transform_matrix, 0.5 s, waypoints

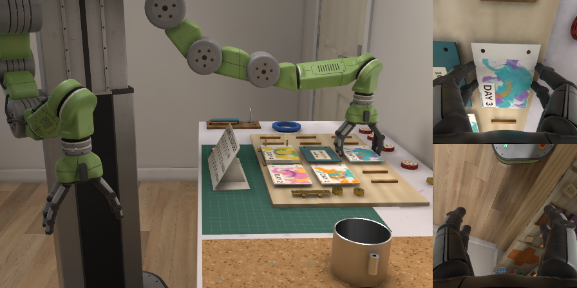R 404 -139 30, 0 0 -100, 0 100 0, 126, tips 18 -74 147, 18 74 147, -18 74 147, -18 -74 147. L 339 716 27, 0 0 -100, 44 90 0, 96, tips 18 56 147, 18 -55 147, -18 -55 147, -18 56 146. Base. Camera 1339 -315 490, -84 45 -31, 47 88 0
right matrix: -1.000 0.001 0.000 0.404 0.001 1.000 0.000 -0.139 0.000 0.000 -1.000 0.030; gripper: 0.126; thumb: 0.018 -0.074 0.147; index: 0.018 0.074 0.147; middle: -0.018 0.074 0.147; ring: -0.018 -0.074 0.147
left matrix: -0.896 0.445 -0.002 0.339 0.445 0.896 -0.003 0.716 0.000 -0.003 -1.000 0.027; gripper: 0.096; thumb: 0.018 0.056 0.147; index: 0.018 -0.055 0.147; middle: -0.018 -0.055 0.147; ring: -0.018 0.056 0.146
base: 0.000 0.000 0.000

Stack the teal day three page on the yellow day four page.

right matrix: -1.000 0.001 0.001 0.405 0.001 1.000 0.001 -0.139 -0.001 0.001 -1.000 0.030
left matrix: -0.895 0.445 0.000 0.316 0.445 0.895 0.000 0.671 0.001 0.000 -1.000 0.075; gripper: 0.081; thumb: 0.018 0.051 0.147; index: 0.018 -0.043 0.147; middle: -0.018 -0.045 0.148; ring: -0.018 0.042 0.147
